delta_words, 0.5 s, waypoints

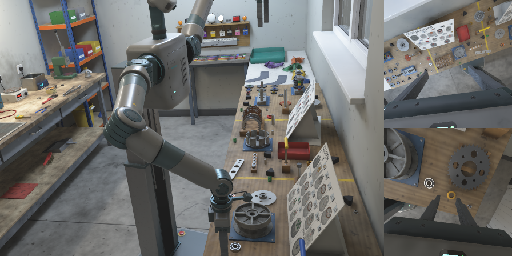R 26 879 983, -1 100 0, -8 0 -100, 50. L 347 303 1999, 0 100 0, -40 0 -92, 128. Base. Camera 953, -4 40 92, 100 10 0

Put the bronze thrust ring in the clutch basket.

R left 5 down 30 near 16 cw 7 L right 0
